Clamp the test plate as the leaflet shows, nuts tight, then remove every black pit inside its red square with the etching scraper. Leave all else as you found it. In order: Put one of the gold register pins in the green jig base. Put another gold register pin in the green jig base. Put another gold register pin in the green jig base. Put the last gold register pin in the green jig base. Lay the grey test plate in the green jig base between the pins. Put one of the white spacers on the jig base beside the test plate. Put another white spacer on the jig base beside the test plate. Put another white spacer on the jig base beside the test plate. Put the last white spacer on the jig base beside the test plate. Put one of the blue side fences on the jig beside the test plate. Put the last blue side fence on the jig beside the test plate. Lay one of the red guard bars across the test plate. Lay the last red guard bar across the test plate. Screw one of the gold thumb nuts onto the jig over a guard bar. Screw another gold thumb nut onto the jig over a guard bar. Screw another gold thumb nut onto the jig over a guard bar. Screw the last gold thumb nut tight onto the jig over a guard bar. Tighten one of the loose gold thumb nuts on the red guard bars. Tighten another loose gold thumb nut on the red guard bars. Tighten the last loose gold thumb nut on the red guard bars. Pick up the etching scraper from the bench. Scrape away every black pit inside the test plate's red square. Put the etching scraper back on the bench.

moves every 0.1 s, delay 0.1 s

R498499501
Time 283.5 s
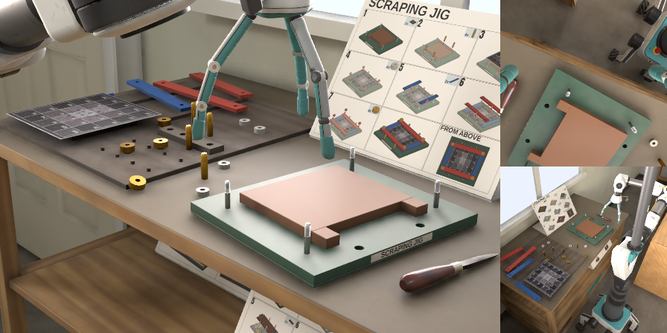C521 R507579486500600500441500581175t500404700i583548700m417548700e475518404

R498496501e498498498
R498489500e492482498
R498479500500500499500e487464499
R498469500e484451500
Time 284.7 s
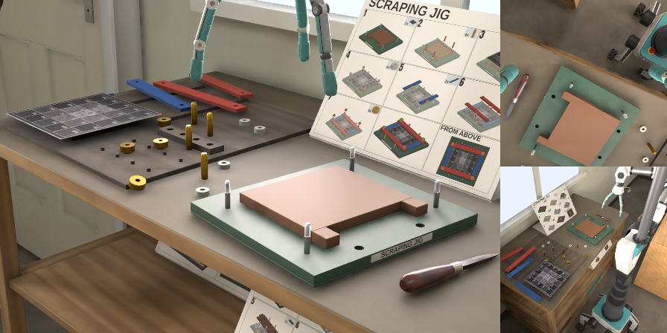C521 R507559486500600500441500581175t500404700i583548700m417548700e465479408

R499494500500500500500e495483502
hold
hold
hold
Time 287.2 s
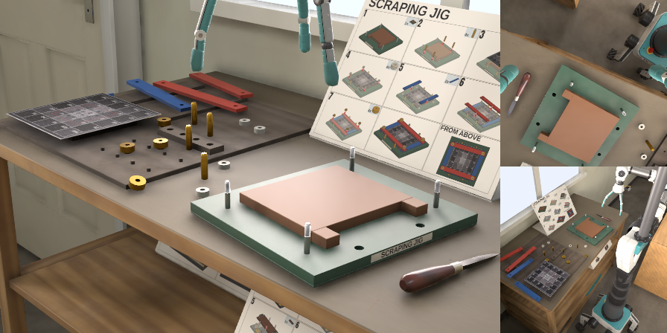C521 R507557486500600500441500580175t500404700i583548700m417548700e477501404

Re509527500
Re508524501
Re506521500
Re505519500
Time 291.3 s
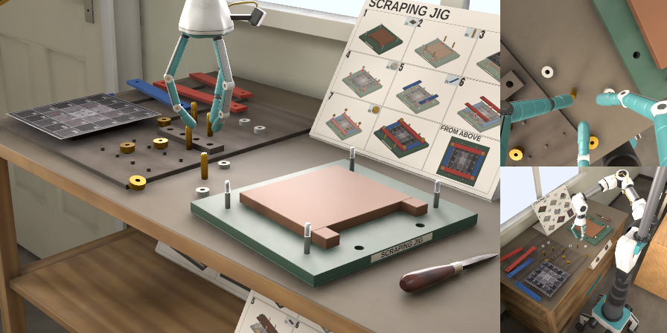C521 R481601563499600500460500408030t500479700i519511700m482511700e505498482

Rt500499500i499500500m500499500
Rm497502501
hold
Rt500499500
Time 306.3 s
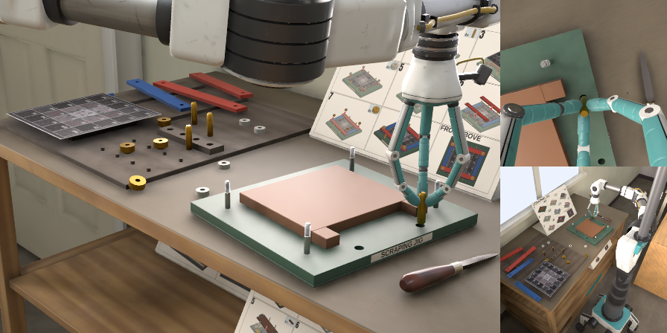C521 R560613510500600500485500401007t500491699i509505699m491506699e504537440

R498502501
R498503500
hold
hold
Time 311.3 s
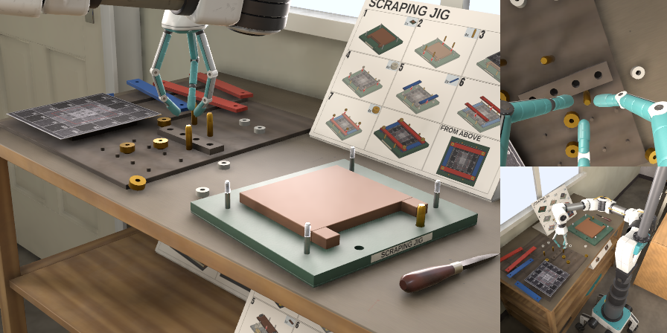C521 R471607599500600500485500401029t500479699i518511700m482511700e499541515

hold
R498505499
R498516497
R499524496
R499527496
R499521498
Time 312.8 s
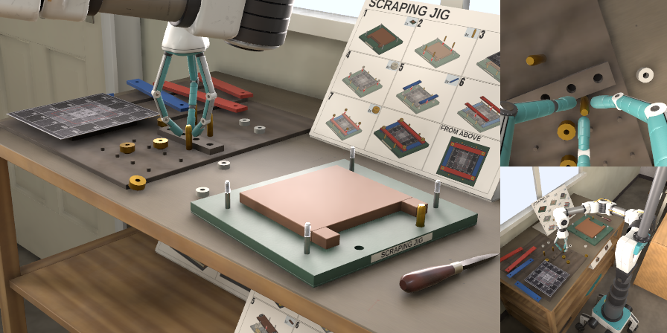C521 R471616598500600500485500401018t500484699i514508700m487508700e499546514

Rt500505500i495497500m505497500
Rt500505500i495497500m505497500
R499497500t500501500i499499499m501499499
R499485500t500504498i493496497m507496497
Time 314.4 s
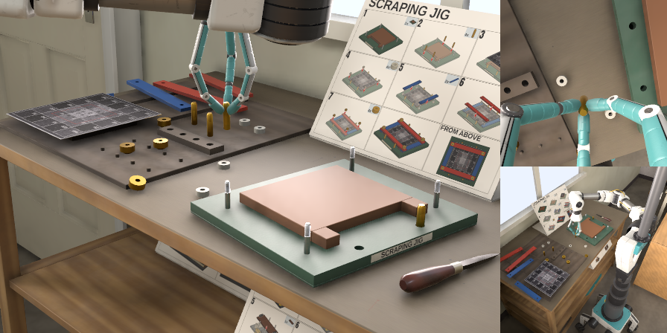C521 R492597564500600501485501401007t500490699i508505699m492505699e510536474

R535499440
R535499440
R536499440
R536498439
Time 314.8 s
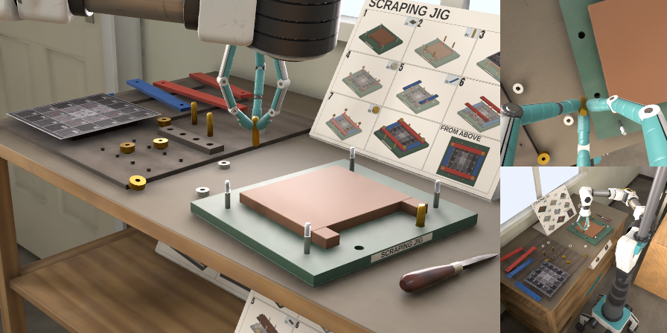C521 R504597544500600501485501401007t500490699i508505699m492505699e508536453

R536498439499500500500
R536498439
R536499440
R536500440
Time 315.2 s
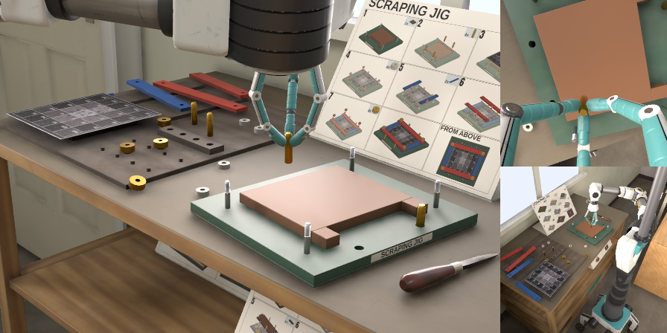C521 R516597524500600500485500401007t500490699i508505699m492505699e502534435

R536503440i487491495m514492494
R535508440
R533515443
R528524452
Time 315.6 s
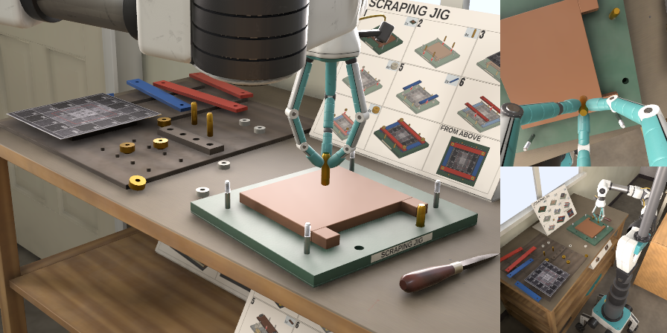C521 R528598505499600500485500401007t500490699i509505700m492505699e495532421

R521531463
R513531477
R506527489
R501517496
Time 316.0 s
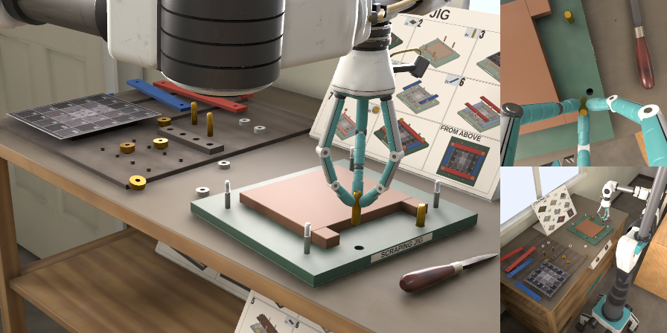C521 R535608493499600500485500401007t500490699i509505700m492505699e491533416

hold
R498502500500500499500
hold
hold
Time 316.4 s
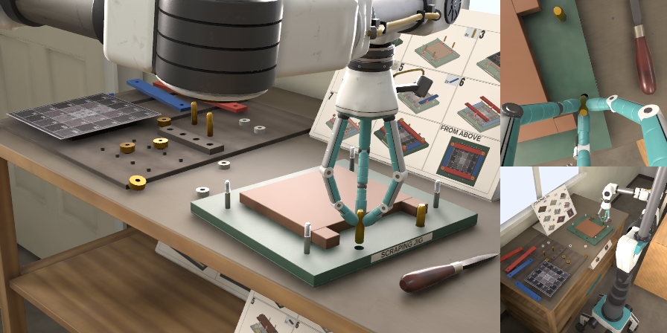C521 R536612492500600500485500401007t500490699i509505700m492505699e491534415

hold
R499500500e500498500
R500502500e499497498
R500503500i486492494
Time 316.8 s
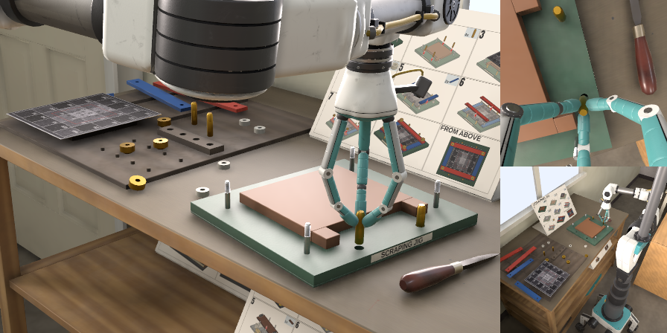C521 R536612492500600500485500401007t500490699i509505700m492505699e491533415

R499503500
R499503500
R498503500
hold
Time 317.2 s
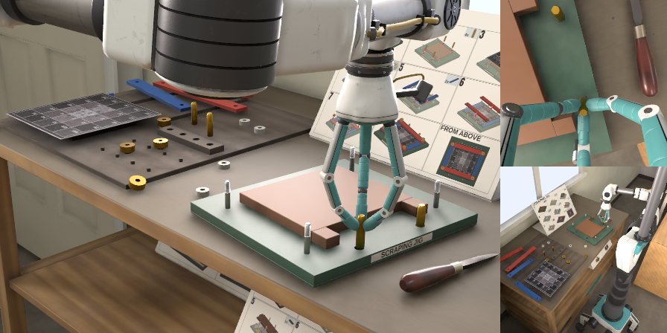C521 R536614492500600500485500401007t500490699i509505699m492505699e491533416

hold
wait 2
R499504500
R499508500
R499509500
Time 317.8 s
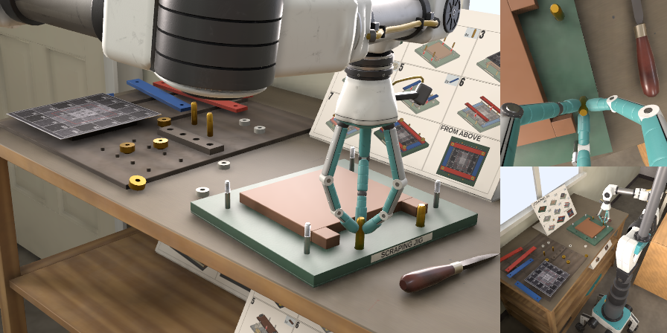C521 R536615492500600500485500401007t500490699i509505699m492505699e491534416

hold
hold
R498499501
hold
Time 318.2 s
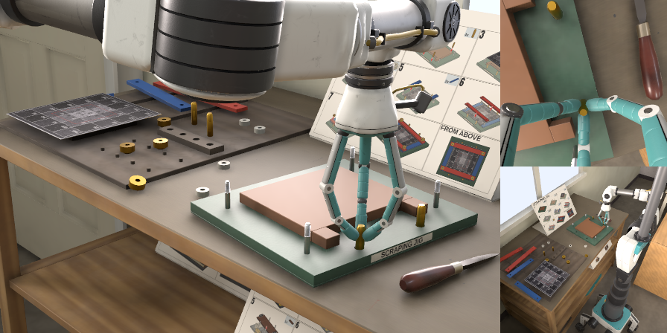C521 R536617492500600500485500401007t500490699i509505699m492505699e491534416

hold
hold
Rt500507498i489494496m511494496
Rt500502500i496498499m504498499
Rt500499500i501500500m499500500
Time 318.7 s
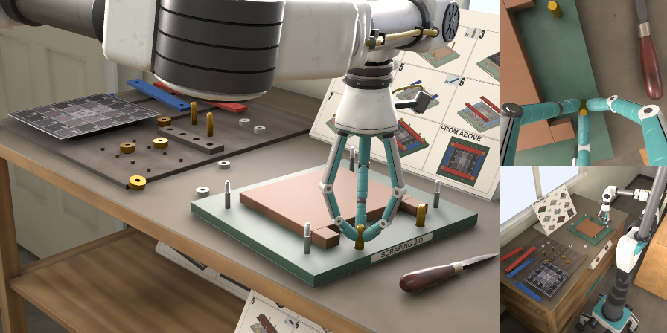C521 R536617492500600500485500401008t500489699i509505700m492505700e491534416

R499496500i501501500m499501500
R498484501t500498500i502501500m499501500
R497470504t500498500m498501500
R490461518t500494500i505503500m494503500
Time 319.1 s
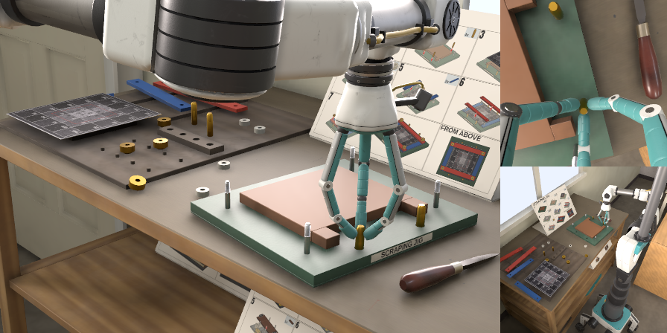C521 R536614492500600500485500401012t500487699i511506700m490507700e491533416

R483461535t500492500i508504500m492504500
R476471551
R472482561
R470491565
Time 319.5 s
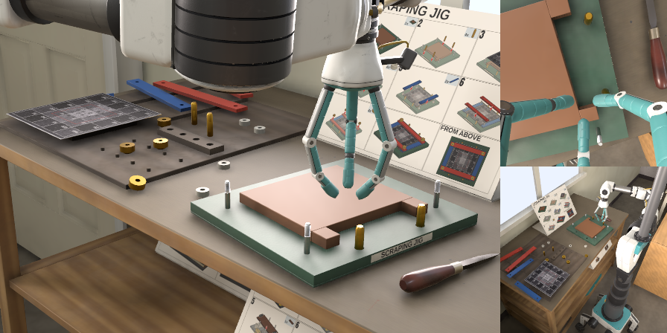C521 R530603506500600500485500401029t500479699i519510700m482510700e496533423

R469496567e524506549
R469497567
R468499567
R468499567
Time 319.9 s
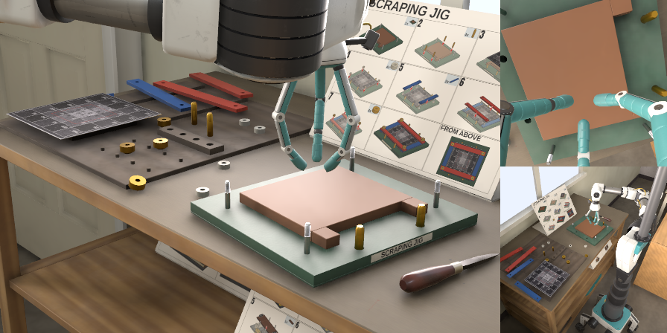C521 R521603527500600500485500401029t500479699i519510700m482511700e504536441

R468499567
R469499567
R469498567
R468498567
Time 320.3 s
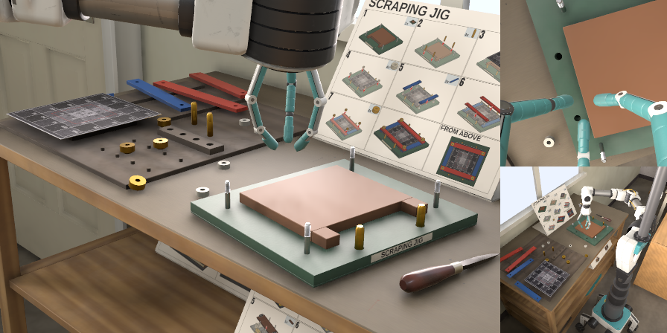C521 R511603549500600500485500401029t500479699i519510700m482511700e509538461

R468498567
R468499567
R469499567
R469499567
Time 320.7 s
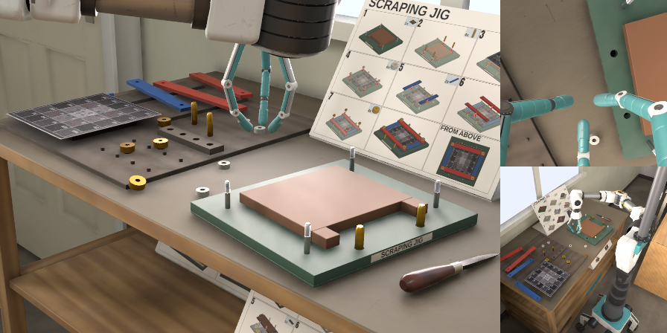C521 R501603570500600499485499401029t500479699i519510700m482511700e509539483

R468498567
R468498567
R468498567
R469499566
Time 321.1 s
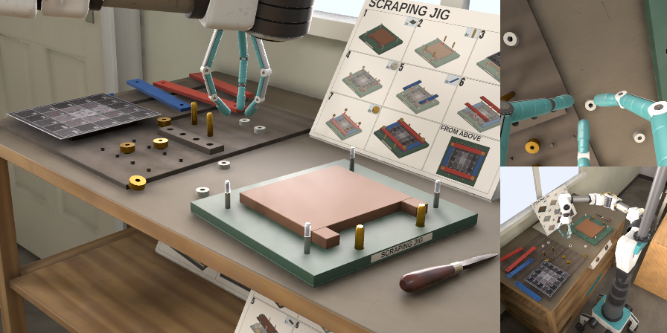C521 R492603592500600499485499401029t500479699i519510700m482511700e504539505

R469499565
R471500561
R474502554
R481507539
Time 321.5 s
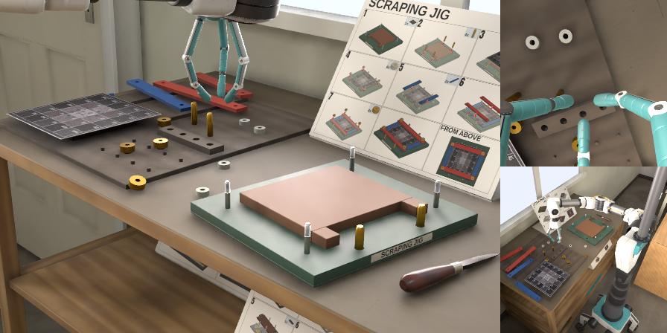C521 R482603612500600499485499401029t500479699i519510700m482511700e494538525

R488512523
R494511510
R498507503
hold
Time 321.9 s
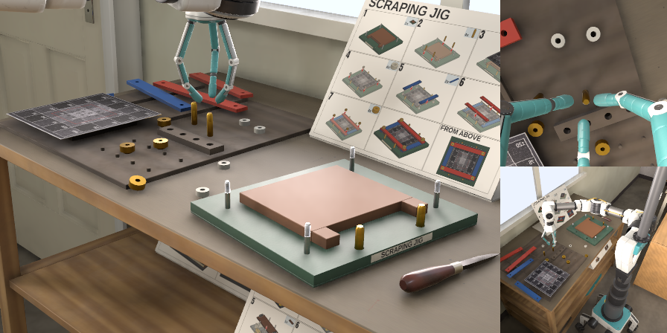C521 R480606618500600500485500401029t500479699i519510700m482511700e490539530

hold
hold
R497510498
R497521497501500500500
R497527497
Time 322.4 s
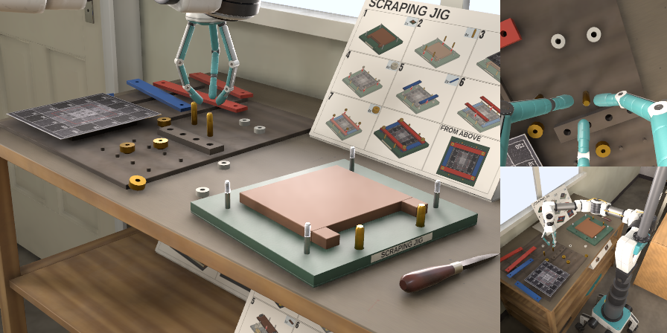C521 R480608618500600500485500401029t500479699i519510700m482511700e491540529

R498525498
R499516499
R498508500
hold
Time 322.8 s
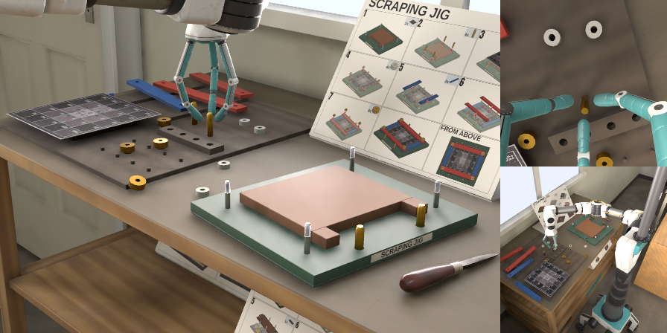C521 R479616617500600501485501401029t500479699i519510700m482511700e491544528

hold
hold
Rt500505500i494497499m505497499
hold
R499499500t500505500m505497500
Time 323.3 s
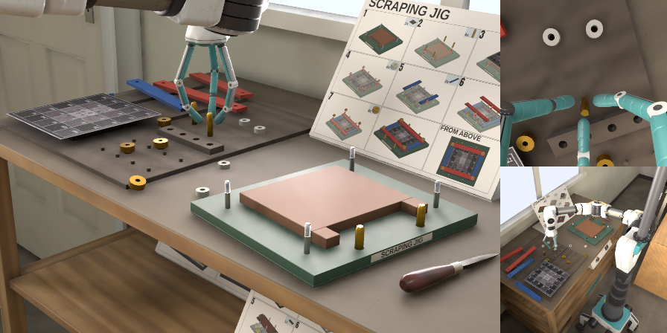C521 R479616618500600501485501401021t500483699i515508699m486508699e491544528

Rt500505500i496498500m504498500
Rt500505500i496498500m504498500
Rt500505500m504497500
Rt500505500i496498500m504498500
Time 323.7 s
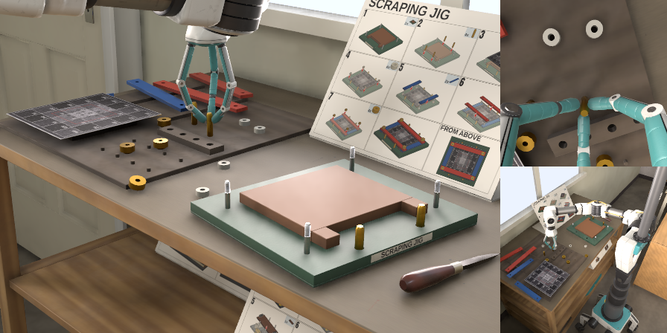C521 R480616618500600501485501401011t500489699i511506699m490506700e491544528

R498497500t500505500i500500501m500499500
R498486500t500503499i495497498m505497498
R499472499t500506497i489493495m511494495
R503456496t500508496i484491493m516491493
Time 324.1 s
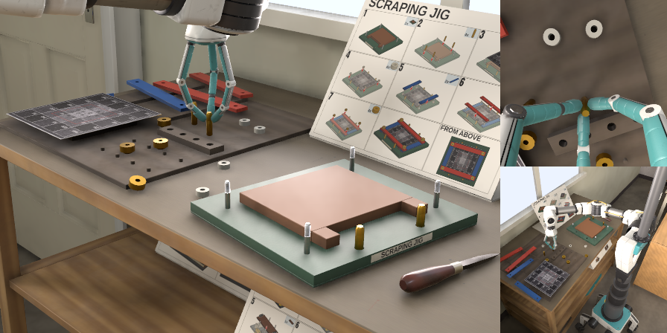C521 R479613617500600501485501401008t500491699i510505699m490505699e491542528

R507449489t500509496i486492494m515493494
R517455475i486493494
R528467462t500508497
R536481451i485493494
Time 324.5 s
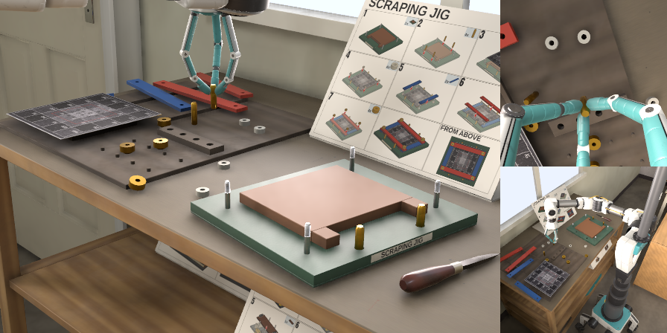C521 R484599611500600501485501401007t500492698i510505699m491505699e496535522

R539491447
R540497445
R540499446t500504499i490496496m511496496
R540499446
